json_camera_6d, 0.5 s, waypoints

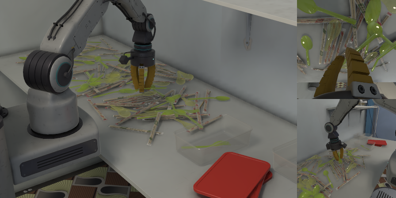R -22 -34 1786, -2 94 34, 82 20 -53, 12. Camera 768, -3 -91 -41
{"arm": {"position": [-0.022, -0.034, 1.786], "rotation": [0.566, -0.268, 0.780, 0.824, 0.203, -0.529], "gripper": 0.012}}

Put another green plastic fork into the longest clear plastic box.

{"arm": {"position": [0.081, 0.016, 1.618], "rotation": [0.271, -0.339, 0.901, 0.962, 0.137, -0.237], "gripper": 0.002}}
